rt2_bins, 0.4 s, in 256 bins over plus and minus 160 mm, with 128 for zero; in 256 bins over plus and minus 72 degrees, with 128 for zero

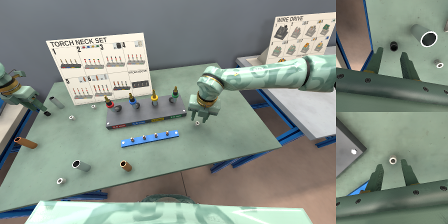R 459 -127 55, 1 0 -100, -21 -98 0, 39. L 498 620 56, -1 0 -100, -1 -100 0, 39. Base. Camera 162 2 507, 59 1 -81, 2 -100 0

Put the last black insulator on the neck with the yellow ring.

0 128 128 128 128 128 128 165 128 129 127 128 128 128 165 128 128 128
